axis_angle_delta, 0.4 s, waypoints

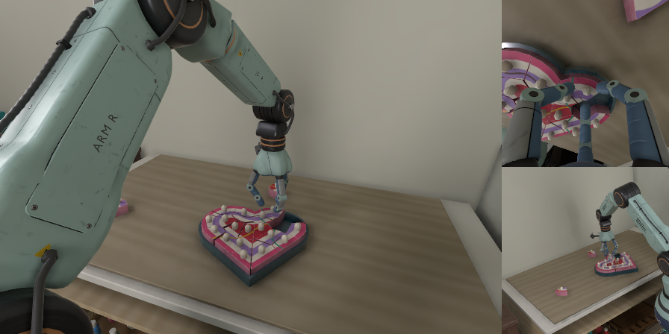R 61 -560 71, -4 0 -100, -88 -47 3, 39, tips 0 -27 146, 24 14 146, -24 14 146. Base. Camera -280 -14 452, 55 -73 -40, -79 -61 2

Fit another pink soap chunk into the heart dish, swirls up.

position: 7.8 4.7 1.0; rotation: 0.03 -0.04 1.00 15.1; gripper: 1.5; thumb: 0.0 1.3 -0.2; index: -1.3 -0.8 -0.4; middle: 1.5 -0.9 -0.4
base: 0.0 0.0 0.0
